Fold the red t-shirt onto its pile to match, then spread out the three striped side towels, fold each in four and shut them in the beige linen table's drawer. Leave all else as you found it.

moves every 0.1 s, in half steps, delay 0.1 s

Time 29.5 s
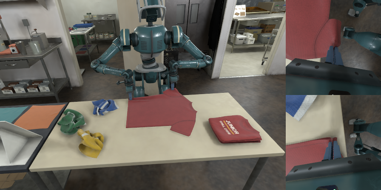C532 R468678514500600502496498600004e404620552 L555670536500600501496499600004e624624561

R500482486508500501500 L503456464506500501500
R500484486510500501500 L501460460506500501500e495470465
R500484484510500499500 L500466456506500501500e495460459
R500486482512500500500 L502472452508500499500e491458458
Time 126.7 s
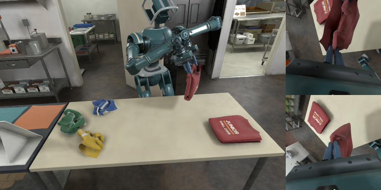C532 R570611479541587473428549549004e481598486 L588610507537583459428554544007e632554566

R498498503495522492500 L516498489496522495500e523514517
R496498502495522492500 L516498486496522495500
R495498504494522494500 L516498486496520495500
R495498504494522494500 L514498485496520495500
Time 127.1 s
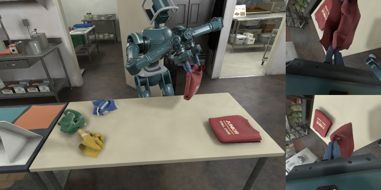C532 R569611480540584463439554558004e481599486 L591610504533581451438558553007e636556570

R495498504494522494500 L511498486496522495500
R495500504494520494500 L510498485493522496500
R494500506493520493500 L510500485493522496500
R492500505493522493500 L508500484493522496500
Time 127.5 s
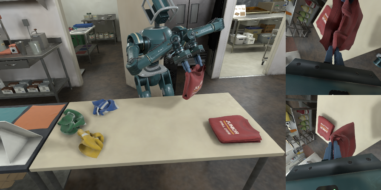C532 R568611480537580453452560564004e483599486 L594610501527578443449562560007e640558573

R492498505494522491500 L508498484493520496500
R492498505494520491500e501490498 L506498483492520497500
R493500503494516494500e498482496 L504500486492516497500
R494500501495510497500 L503500492494512498500
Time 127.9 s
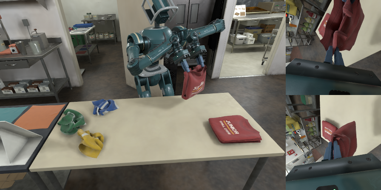C532 R566610481534575444465566567004e483598486 L595609497521574436459566563007e643561577

R497500501497506498500e497492498 L502500497
hold
L500500500501502498500
hold
